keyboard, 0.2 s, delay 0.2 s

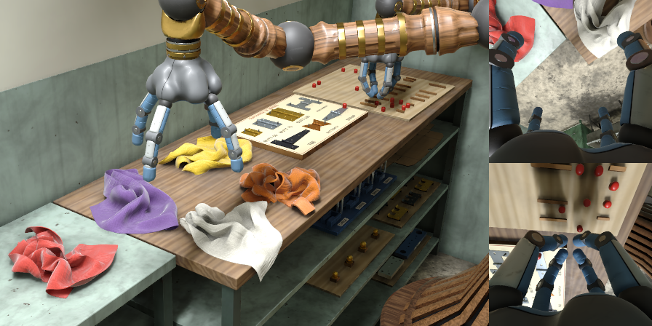R 451 669 1983, -1 100 0, 24 0 -97, 21, tips 0 -21 179, 20 0 178, 0 20 178, -20 0 178. L -98 486 1081, 0 100 0, 49 0 87, 195, tips 0 110 179, 110 0 179, 0 -110 179, -110 0 179. Base. Camera 746, 1 43 90, 100 -2 0

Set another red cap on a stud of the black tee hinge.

R> d3 f6 w1 x1
